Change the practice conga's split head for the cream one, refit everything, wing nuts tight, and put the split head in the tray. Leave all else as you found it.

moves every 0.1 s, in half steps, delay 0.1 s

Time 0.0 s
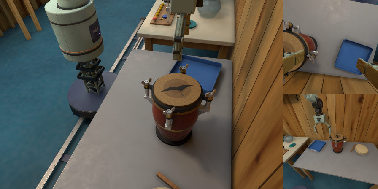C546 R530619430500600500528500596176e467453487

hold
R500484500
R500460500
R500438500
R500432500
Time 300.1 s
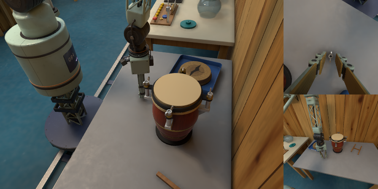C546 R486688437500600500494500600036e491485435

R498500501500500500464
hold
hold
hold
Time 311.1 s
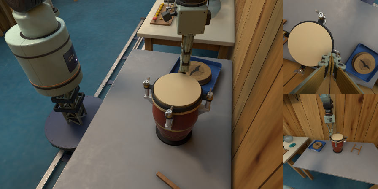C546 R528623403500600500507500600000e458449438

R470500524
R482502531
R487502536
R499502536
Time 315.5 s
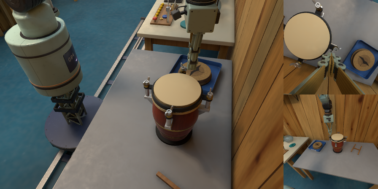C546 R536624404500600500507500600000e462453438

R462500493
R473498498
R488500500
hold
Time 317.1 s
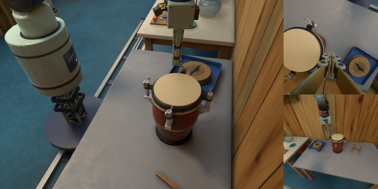C546 R526624415499600499508501600000e458447445

R538498507
R526488500
R511478498502496499500
R499478491501470497500
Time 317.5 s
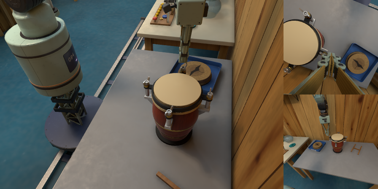C546 R531621416499600499507501600000e459448446

R498486485501444497540
R499496479502430499500
R499494477500428500500
R498494478500428500500
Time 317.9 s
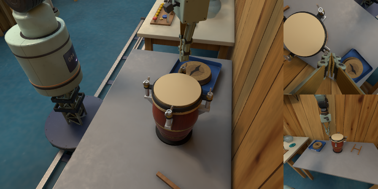C546 R531619412500600500462500593018e457447444

R497496481500432500500
R499496487500456500500
R500498496
R500500500
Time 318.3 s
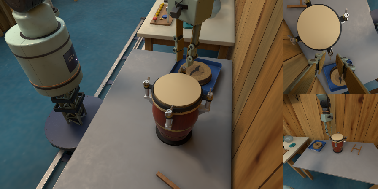C546 R530618409500600500434500575040e457447442

hold
R500502500500500500500
R500514500500492500500
R500528500500484500500
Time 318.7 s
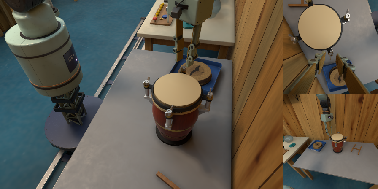C546 R530618409500600500434500575040e457448442

R500530500500486500500
R500522500
hold
hold
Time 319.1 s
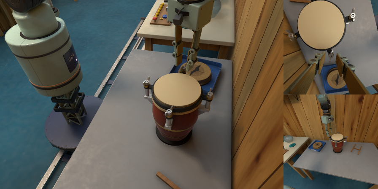C546 R530624409500600500429500570040e460450441

hold
R500500500500500500460
hold
hold
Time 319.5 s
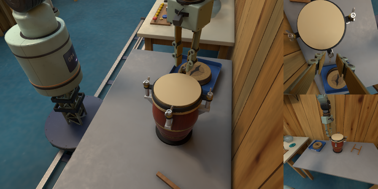C546 R530624409500600500429500570040e460450441

hold
hold
hold
hold
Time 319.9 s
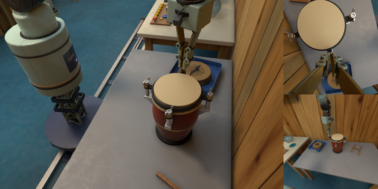C546 R530624409500600500429500570003e460450441

hold
hold
hold
R498500501500534500500
R498500501500570500500
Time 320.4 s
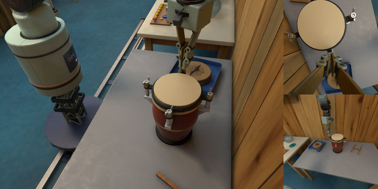C546 R530624409500600500440500580003e460450441

R498500501500588500500
R498500501500588500500
R498500501500586500500
R498500501500586500500
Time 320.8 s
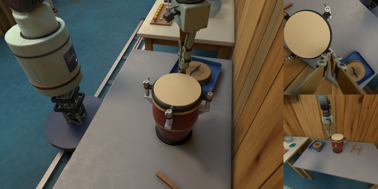C546 R530624409500600499498501600003e460450442

R498500501503586501500
R498500501502588499500
R498500501500588500500
R498500501498588501500
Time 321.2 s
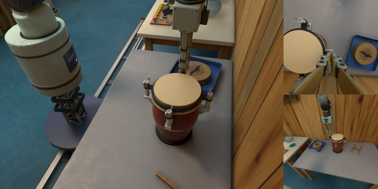C546 R530624409500600499557501582003e460450441

R498500501500588500500
R498500501502586499500
R498500501502586499500
R498500501500588500500
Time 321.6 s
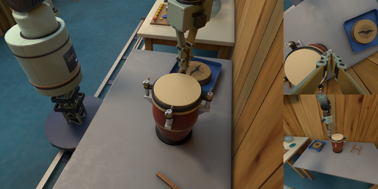C546 R530624409500600500591500541003e460450441

R498500501500588500500
R498500501500584500500
R498500501500558500500
hold
